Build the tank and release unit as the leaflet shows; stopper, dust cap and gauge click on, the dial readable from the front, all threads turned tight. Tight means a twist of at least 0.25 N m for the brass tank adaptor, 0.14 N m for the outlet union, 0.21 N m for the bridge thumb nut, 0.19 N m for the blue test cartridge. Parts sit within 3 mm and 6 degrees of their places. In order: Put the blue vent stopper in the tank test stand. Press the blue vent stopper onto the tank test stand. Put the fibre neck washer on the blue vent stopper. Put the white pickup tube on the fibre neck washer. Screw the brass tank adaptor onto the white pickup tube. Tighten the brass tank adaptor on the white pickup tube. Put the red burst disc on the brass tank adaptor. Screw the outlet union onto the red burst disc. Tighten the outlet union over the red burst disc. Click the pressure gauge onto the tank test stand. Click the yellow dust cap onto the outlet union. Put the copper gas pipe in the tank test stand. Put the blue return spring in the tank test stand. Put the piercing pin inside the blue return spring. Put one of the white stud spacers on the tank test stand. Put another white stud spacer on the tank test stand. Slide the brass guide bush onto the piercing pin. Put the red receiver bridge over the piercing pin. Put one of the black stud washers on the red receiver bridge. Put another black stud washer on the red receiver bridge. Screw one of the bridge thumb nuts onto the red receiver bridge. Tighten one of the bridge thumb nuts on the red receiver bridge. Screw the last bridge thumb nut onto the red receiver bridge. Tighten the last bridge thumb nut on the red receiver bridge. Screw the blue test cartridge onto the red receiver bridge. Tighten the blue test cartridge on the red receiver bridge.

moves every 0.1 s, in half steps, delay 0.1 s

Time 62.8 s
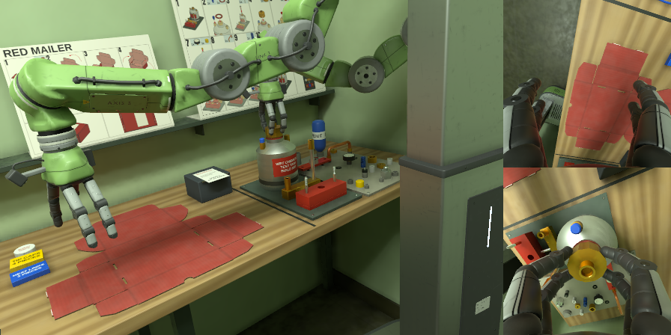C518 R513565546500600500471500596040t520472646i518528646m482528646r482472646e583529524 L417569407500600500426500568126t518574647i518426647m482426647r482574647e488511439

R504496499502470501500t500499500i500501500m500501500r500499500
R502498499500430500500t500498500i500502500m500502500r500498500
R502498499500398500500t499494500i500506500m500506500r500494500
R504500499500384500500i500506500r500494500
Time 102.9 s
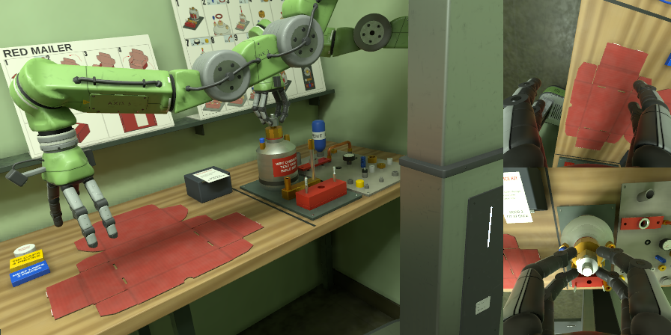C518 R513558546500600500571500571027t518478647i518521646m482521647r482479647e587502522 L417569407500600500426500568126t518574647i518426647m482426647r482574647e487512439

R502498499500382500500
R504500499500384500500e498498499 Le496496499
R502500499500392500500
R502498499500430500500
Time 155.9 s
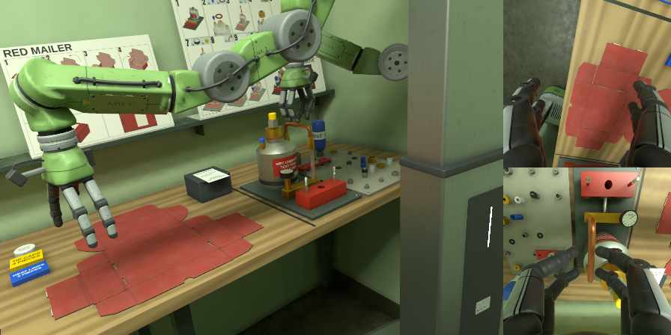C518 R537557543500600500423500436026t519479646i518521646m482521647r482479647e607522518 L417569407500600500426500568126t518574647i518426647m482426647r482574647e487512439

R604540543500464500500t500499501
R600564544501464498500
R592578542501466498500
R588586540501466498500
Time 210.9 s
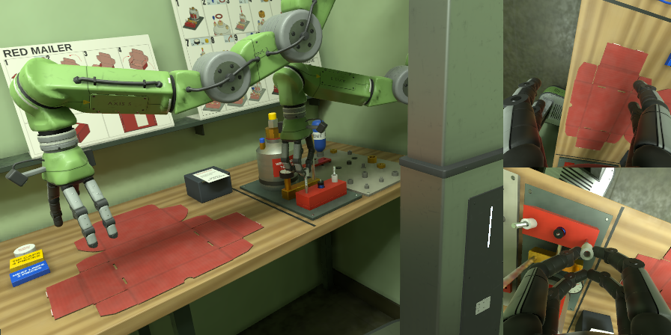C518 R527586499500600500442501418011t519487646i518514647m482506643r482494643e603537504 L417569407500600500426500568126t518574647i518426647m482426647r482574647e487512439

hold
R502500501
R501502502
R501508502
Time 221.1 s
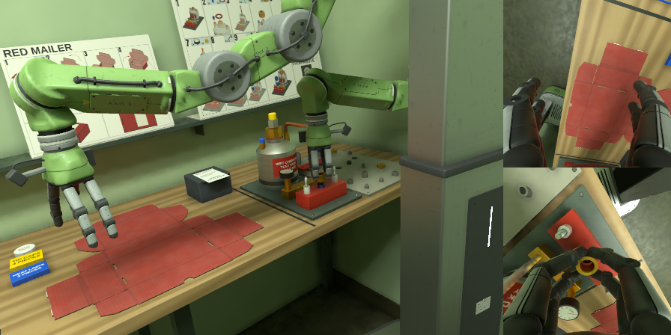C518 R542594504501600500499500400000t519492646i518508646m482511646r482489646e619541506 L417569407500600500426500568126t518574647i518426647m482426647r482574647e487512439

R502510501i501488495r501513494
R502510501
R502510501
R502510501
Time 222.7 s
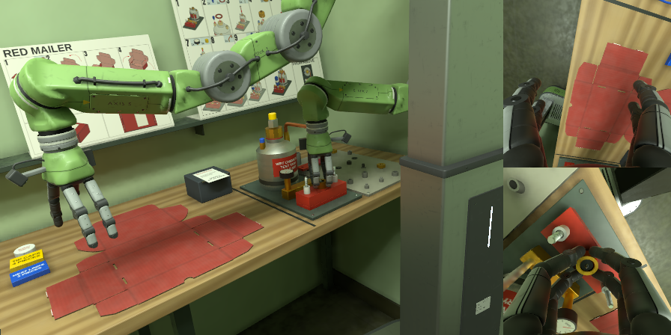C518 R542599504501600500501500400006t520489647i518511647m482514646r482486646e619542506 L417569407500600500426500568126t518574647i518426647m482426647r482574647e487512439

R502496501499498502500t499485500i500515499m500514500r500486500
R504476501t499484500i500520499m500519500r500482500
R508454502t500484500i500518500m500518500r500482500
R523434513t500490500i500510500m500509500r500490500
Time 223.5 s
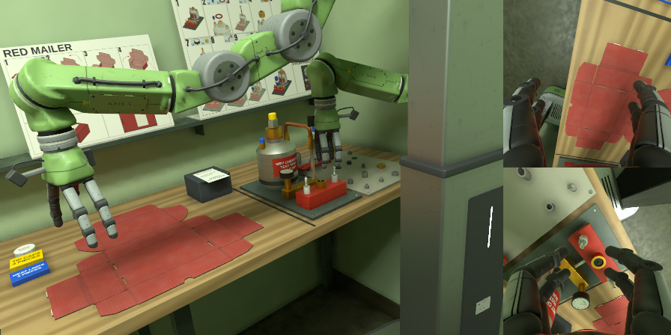C518 R552584516499600500505500400052t519466647i518534646m482534646r482465646e627540507 L417569407500600500426500568126t518574647i518426647m482426647r482574647e487512439

R525518620501474498500
R503526624502470499500
R488528626502468499500
R480526625502466501500
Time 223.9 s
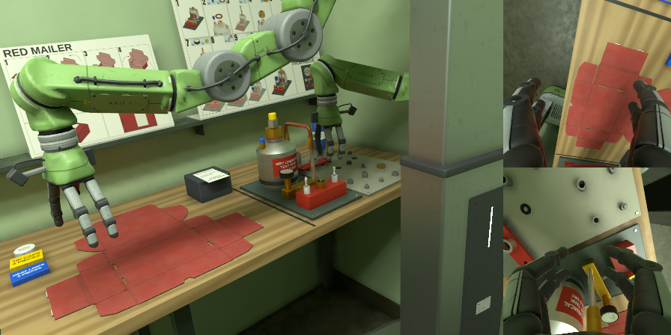C518 R554589540500600499525499403052t519466647i518534646m482534646r482465646e624539511 L417569407500600500426500568126t518574647i518426647m482426647r482574647e487512439

R478524625502466501500
R480522625502466501500
R482522624502466501500
R487522609503472503500
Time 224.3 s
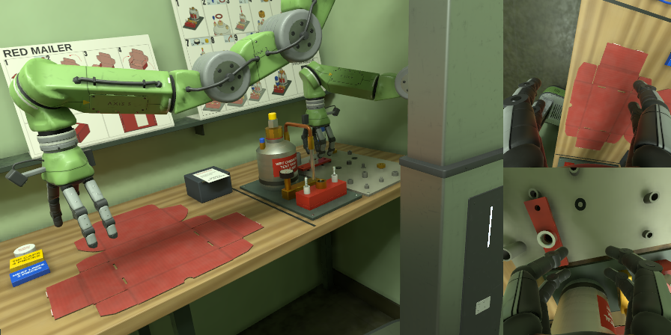C518 R549594565501600498547498412052t519466647i518534646m482534646r482465646e612536523 L417569407500600500426500568126t518574647i518426647m482426647r482574647e487512439

R491522587503478503500
R496524555504486501500
R500524529502492501500
R504518509502496501500
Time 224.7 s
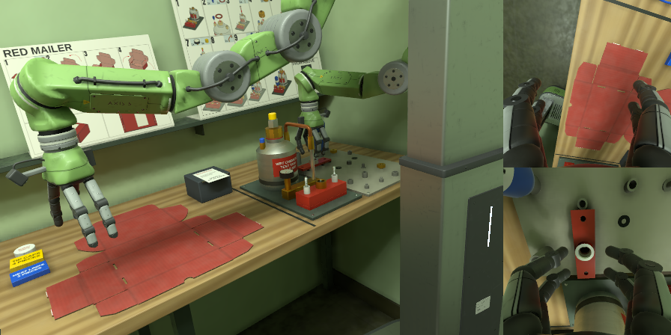C518 R548599578501600499557499418052t519466647i518534646m482534646r482465646e607534530 L417569407500600500426500568126t518574647i518426647m482426647r482574647e487512439

R503506503
hold
hold
R502510499
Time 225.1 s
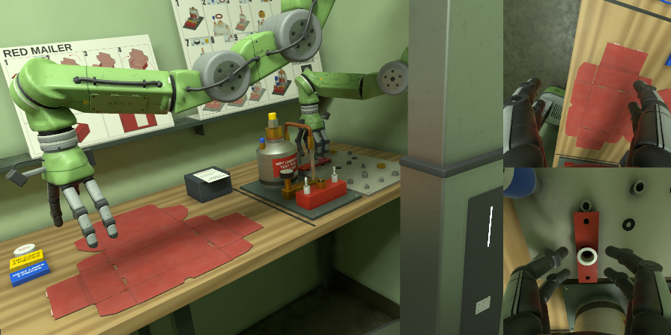C518 R548600579500600500557500418052t519466647i518534646m482534646r482465646e607535530 L417569407500600500426500568126t518574647i518426647m482426647r482574647e487512439

R502524499501500502500
R502536499
R502538499
R502528501
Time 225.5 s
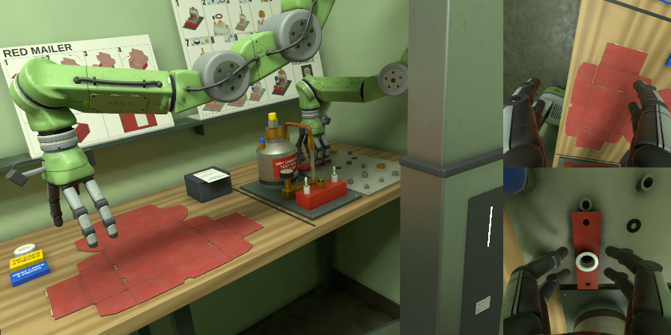C518 R548606579499600500557500418052t519466647i518534646m482534646r482466646e608536530 L417569407500600500426500568126t518574647i518426647m482426647r482574647e487512439

R502518501
hold
hold
R502498499
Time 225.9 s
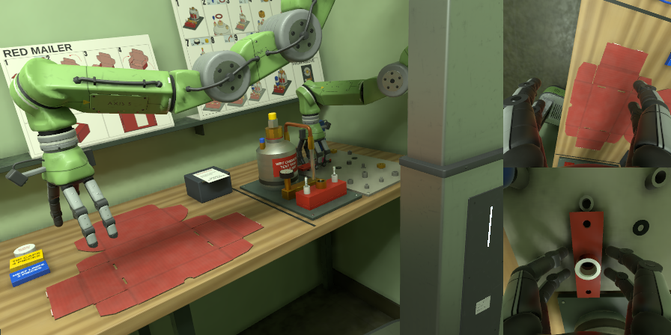C518 R548609579499600500557501418052t519466647i518534646m482534646r482466646e607536530 L417569407500600500426500568126t518574647i518426647m482426647r482574647e487512439

hold
hold
R502498499
hold
R503496497
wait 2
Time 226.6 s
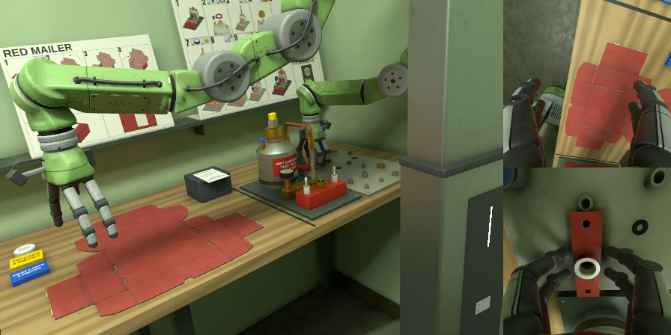C518 R548608579499600500557501418052t519466647i518534646m482534646r482466646e608536530 L417569407500600500426500568126t518574647i518426647m482426647r482574647e487512439

hold
Rt500506500i500495500m500495500r500505500
Rt500511500i500489500m500489500r500511500
R502500499500498500500t500503499i500495499m500495499r500505499
Rt500509498i500487497m500487497r500513497
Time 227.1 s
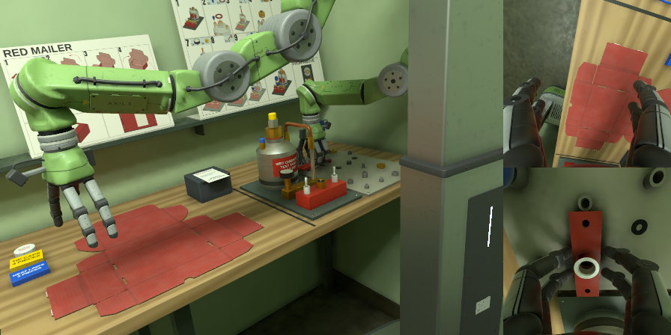C518 R548609579499600500558501418039t519473647i518527646m482527646r482472646e608536530 L417569407500600500426500568126t518574647i518426647m482426647r482574647e487512439

R502500499500498500500t500514495i500480494m500480494r500519494
Rt500517495i500476492m500476492r500524492
R502498501500498500500
Rm500478492
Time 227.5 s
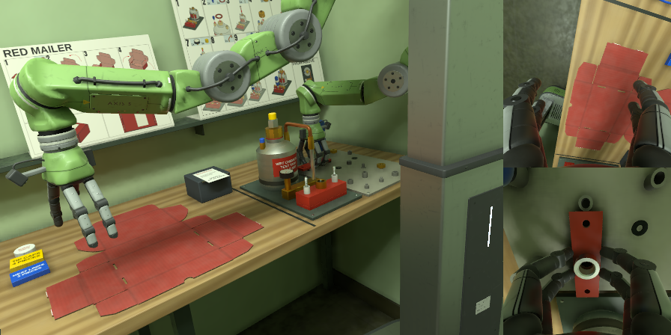C518 R548609579499600500559500419034t519475646i518525646m482525646r482474645e608536530 L417569407500600500426500568126t518574647i518426647m482426647r482574647e487512439

hold
R503496497500498500500
R503480488
R507462477
R514454452
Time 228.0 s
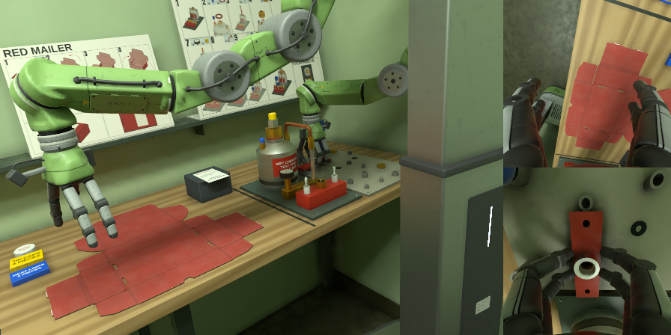C518 R548607577500600500559500420034t519475646i518525646m482525646r482474645e609536528 L417569407500600500426500568126t518574647i518426647m482426647r482574647e487512439

R524456424500498500500
R533458401500496500500
R538458390
R542462385498498499500
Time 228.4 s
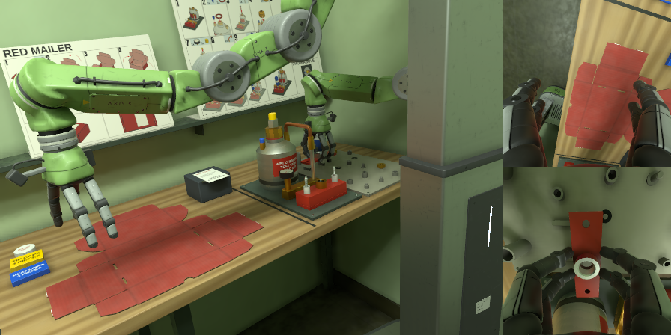C518 R553597562499600501561502421034t519475646i518525646m482525646r482474645e620539517 L417569407500600500426500568126t518574647i518426647m482426647r482574647e487512439

R540464385498498499500
R534464383
R522464381
R501466382
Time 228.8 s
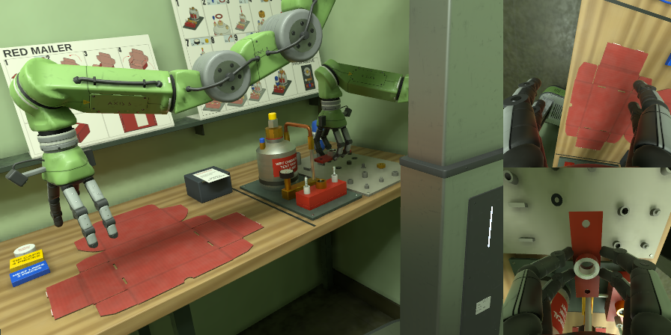C518 R560590538498600501562502421034t519475646i518525646m482525646r482474645e633539508 L417569407500600500426500568126t518574647i518426647m482426647r482574647e487512439

R480470384497502497500
R453476390497504497500
R431482403498506499500
R425490422498506501500
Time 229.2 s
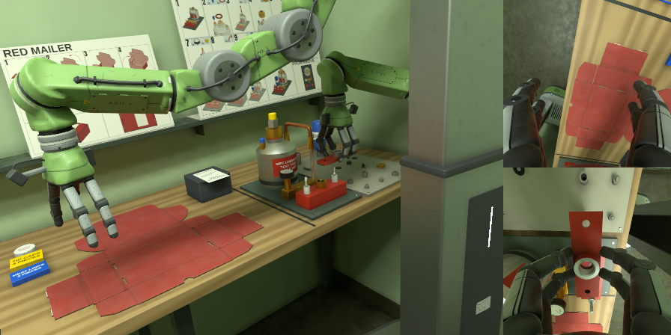C518 R554584515500600501560501420034t519475646i518525646m482525646r482474645e628538507 L417569407500600500426500568126t518574647i518426647m482426647r482574647e487512439

R433500443498506501500
R456514466
R477520485
R495516494
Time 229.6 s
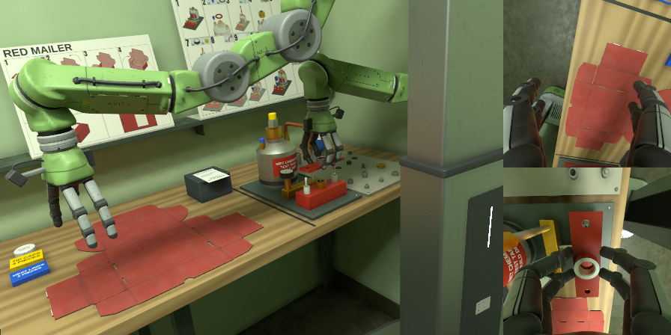C518 R542586505500600501558501418034t519475646i518525646m482525646r482474645e618539506 L417569407500600500426500568126t518574647i518426647m482426647r482574647e487512439

Re496492499
R502500501
hold
hold
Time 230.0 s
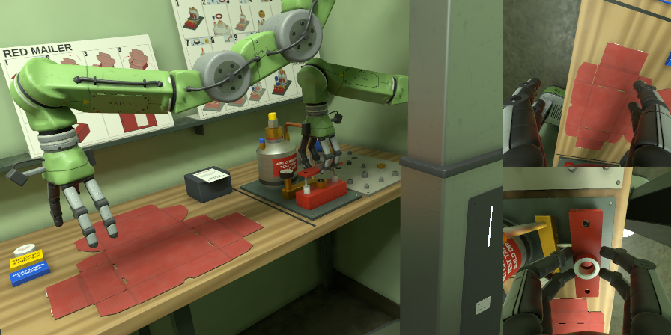C518 R542587504500600500558500418034t519475646i518525646m482525646r482474645e619538506 L417569407500600500426500568126t518574647i518426647m482426647r482574647e487512439

R500498500
R500500500
R500504500
R502508501
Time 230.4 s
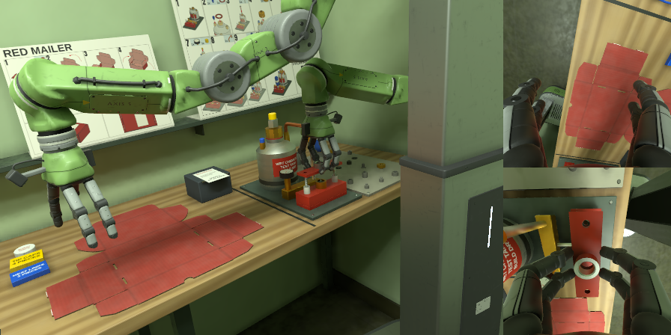C518 R542587504499600500558500418034t519475646i518525646m482525646r482474645e618538506 L417569407500600500426500568126t518574647i518426647m482426647r482574647e487512439

R502510499
R502510499
R502510499
R502510501
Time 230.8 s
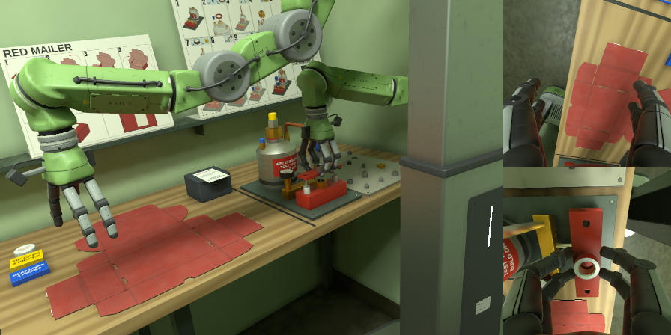C518 R542590504500600500558500418034t519475646i518525646m482525646r482474645e619539506 L417569407500600500426500568126t518574647i518426647m482426647r482574647e487512439

R502510501
R502510501
R502512501
R502512501
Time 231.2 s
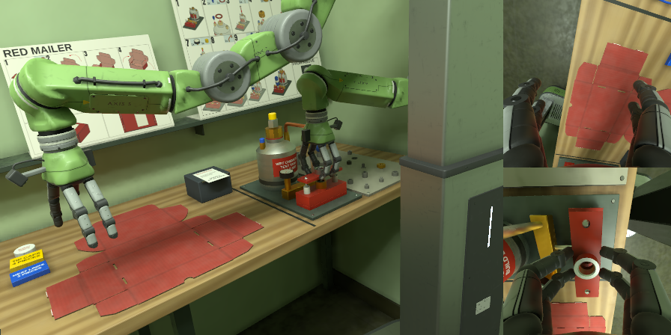C518 R542592504500600500558500418034t519475646i518525646m482525646r482474645e619540506 L417569407500600500426500568126t518574647i518426647m482426647r482574647e487512439

R502510501
R502510499
R502510499
R502508499
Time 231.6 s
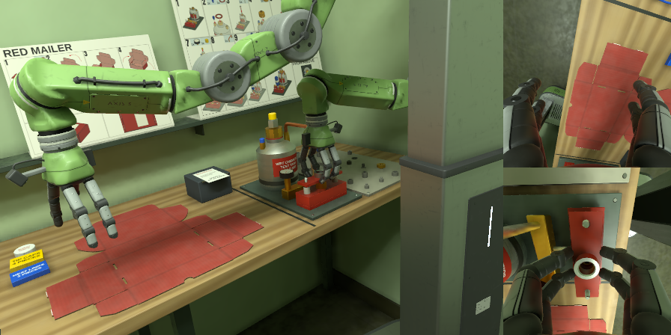C518 R542595504500600500558500418034t519475646i518525646m482525646r482474645e619540506 L417569407500600500426500568126t518574647i518426647m482426647r482574647e487512439

R504506501
R502498501
hold
hold
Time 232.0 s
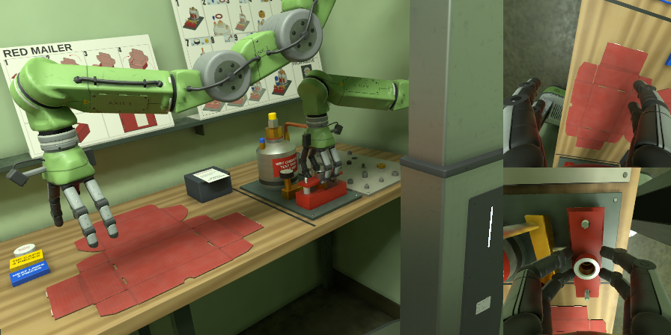C518 R542595504499600500558501418034t519475646i518525646m482525645r482474645e619540506 L417569407500600500426500568126t518574647i518426647m482426647r482574647e487512439

hold
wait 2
R502498501
R502496501
hold
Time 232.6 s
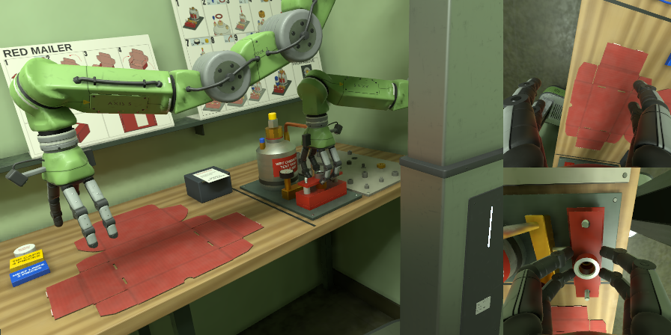C518 R542595504499600500558501418034t519475646i518525646m482525645r482474645e619540506 L417569407500600500426500568126t518574647i518426647m482426647r482574647e487512439

R502500501
R502506501
R502508501
hold
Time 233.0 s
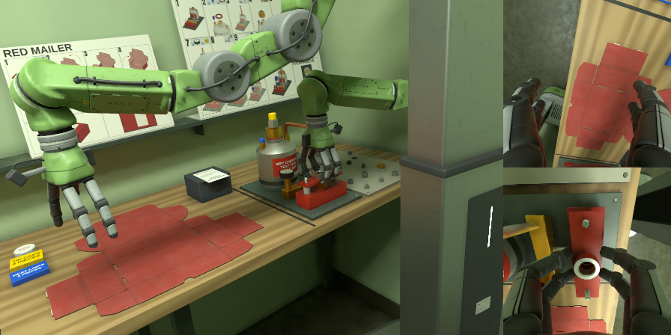C518 R542595504499600500558501418034t519475646i518525645m482525645r482474645e619540506 L417569407500600500426500568126t518574647i518426647m482426647r482574647e487512439

R502508501
R502498501
hold
hold
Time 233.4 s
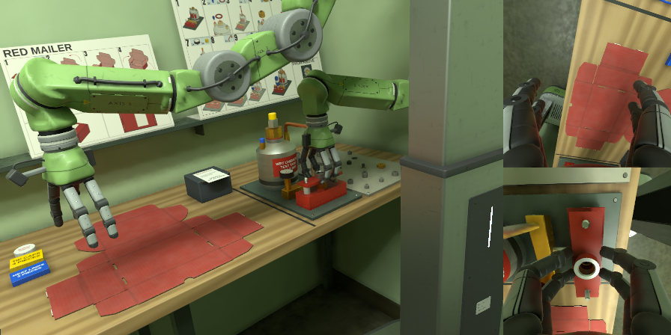C518 R542595504499600500558501418034t519475646i518525645m482525645r482474645e619540506 L417569407500600500426500568126t518574647i518426647m482426647r482574647e487512439

hold
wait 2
R502498499500498500500
R504496499
R504496501
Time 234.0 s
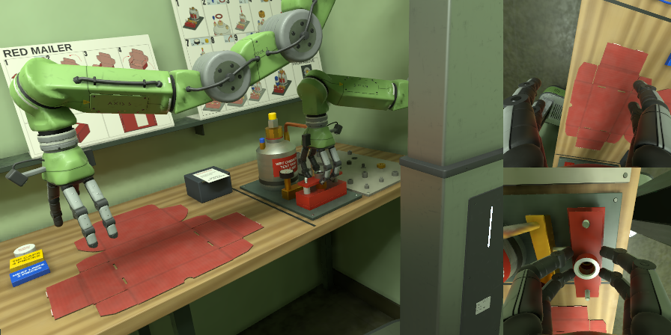C518 R542595504500600500558500419034t519475646i518525646m482525645r482474645e619540506 L417569407500600500426500568126t518574647i518426647m482426647r482574647e487512439

R502502501
R502508501
R502508499
hold
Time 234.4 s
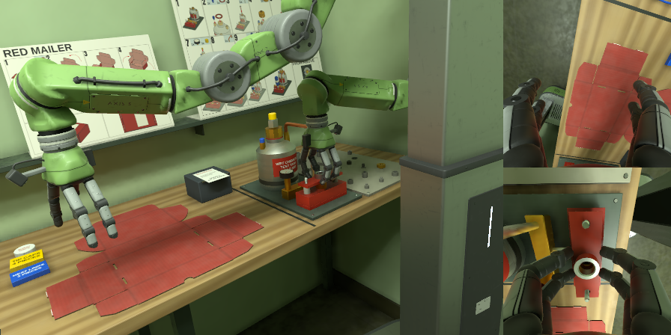C518 R542596504500600500558500419034t519475646i518525646m482525645r482474645e619540506 L417569407500600500426500568126t518574647i518426647m482426647r482574647e487512439

hold
R502502501
hold
hold
R502498501
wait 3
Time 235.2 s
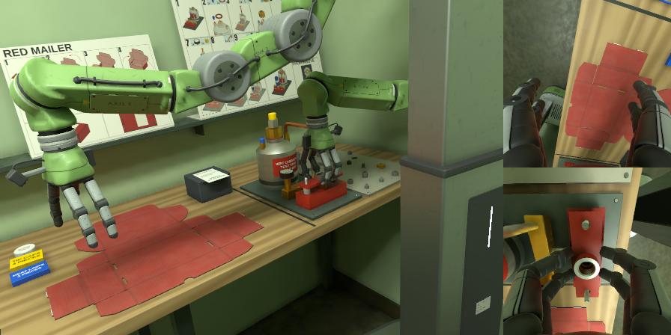C518 R542596504500600500558500419035t519475646i518525646m482525645r482474645e619540506 L417569407500600500426500568126t518574647i518426647m482426647r482574647e487512439

R502500499t500510497i500485496m500485496r500515496
R502502499500498500500t500502499i500496499m500496499r500504499
Rt500499500i500501500m500501500r500499500
Rt500499500i500501500m500501500r500499500
R502500501500498500500t500498500i500502500m500502500r500499500
R502498501t500498500i500502500m500502500r500498500
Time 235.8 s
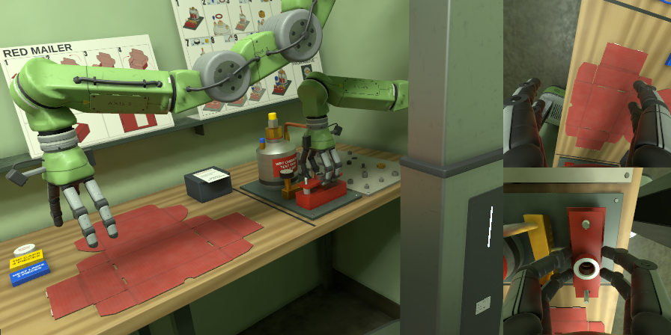C518 R542596504500600500559500419039t519472646i518527646m482527646r482472646e619540506 L417569407500600500426500568126t518574647i518426647m482426647r482574647e487512439

R502484501t500497500i500504500m500503500r500497500
R502468499i500502500
R505456491t500498500i500502500m500503500
R508454481500502500500t500498500i500502500m500503500
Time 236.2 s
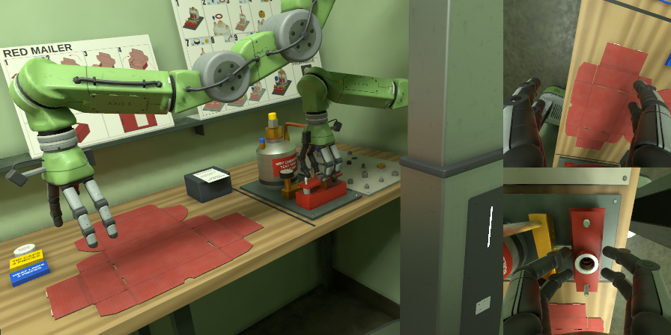C518 R542591504499600500560501420045t519469646i518530646m482530646r482469646e619539506 L417569407500600500426500568126t518574647i518426647m482426647r482574647e487512439

R506462481i500502501m500503501r500499501
R506476485499502498500
R505488491
hold
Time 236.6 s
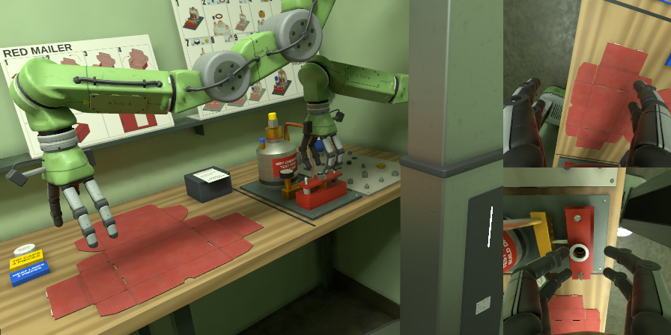C518 R543585500500600500558500419049t519468646i518532647m482533647r482468647e619538505 L417569407500600500426500568126t518574647i518426647m482426647r482574647e487512439

hold
hold
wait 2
R501500502
hold
